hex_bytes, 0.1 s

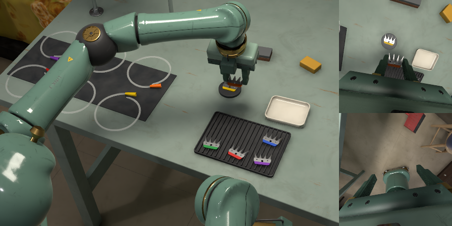R 16 891 426, 0 100 0, 24 0 -97, 110. L 69 965 963, 8 98 17, 94 -1 -35, 39. Camera 1062, -7 74 66, 100 10 0

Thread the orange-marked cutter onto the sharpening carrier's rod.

8008008008008008000008B178F8307E8803861B3F
